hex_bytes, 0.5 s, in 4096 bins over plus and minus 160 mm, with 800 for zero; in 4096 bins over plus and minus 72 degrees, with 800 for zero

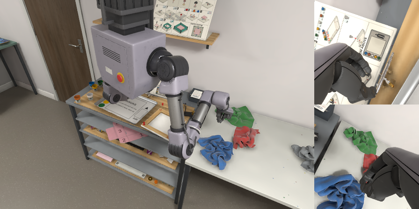R 381 773 856, -6 100 -7, 71 9 70, 0, tips 15 43 122, 21 53 126, 5 49 125, -12 42 60, -27 39 54. L -52 921 1389, -27 89 38, -74 6 -67, 30, tips 15 -25 124, 23 -70 125, 5 -71 125, -11 -40 66, -27 -37 60. Base. Camera 1019, 1 61 79, 100 -2 0

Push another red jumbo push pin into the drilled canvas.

800800800800800800FFF800800800800800800800800800800800800800800800AD78296B48929219C6C9F8067CD7F48028137FB80080F8018008027F18028007F3800800800
